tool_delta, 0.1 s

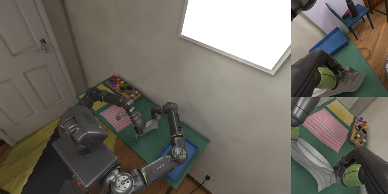R 113 952 703, 1 100 0, -74 1 67, 0, tips 18 46 122, 23 57 127, 4 52 125, -13 47 122, -28 49 109. L -6 952 579, 0 100 0, -75 0 66, 0, tips 18 -45 122, 21 -60 128, 4 -53 124, -13 -48 122, -27 -49 109. Base. Camera 1076, 3 72 69, 100 -5 0

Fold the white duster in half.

R500500501500500500500t499513495i497481493m500496498r500500500l500500500 L500500500t500487494i500519493m501502498r500499500l500500500
